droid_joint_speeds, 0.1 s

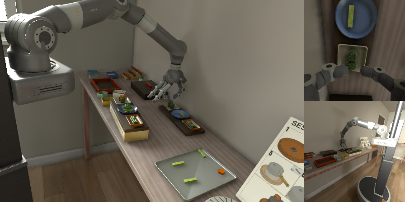R joints -14 70 -35 65 23 66 156, 752 -52 84, 0 0 -100, -95 32 0, 24, tips 0 -25 157, 30 125 157, 0 22 160, -30 124 157. Torso joints 913. Base. Camera -198 -781 580, 67 62 -40, 70 -70 9

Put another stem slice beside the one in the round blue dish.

[0.24, -0.49, 0.30, 0.73, -0.17, -0.47, -0.75, 0.89, 0.000, 0.000, 0.000, 0.000, 0.000, 0.000, 0.000, -0.012, 0.000, 0.000, 0.000, 0.000, -0.006, 0.000, 0.000, 0.00]
